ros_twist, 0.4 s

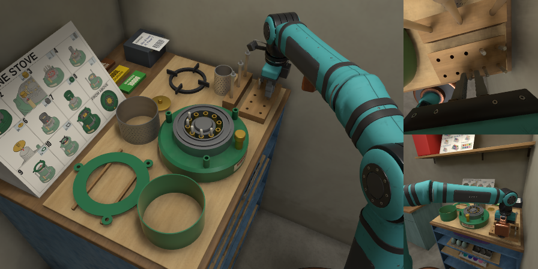R 321 -618 73, 0 0 -100, -25 -97 0, 17. Camera 366 248 827, 13 -64 -75, -98 -20 0

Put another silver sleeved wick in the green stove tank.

twist: {linear: {x: 0.001, y: 0.000, z: 0.017}, angular: {x: 0.00, y: 0.00, z: 0.00}}
gripper: {position: 0.000}
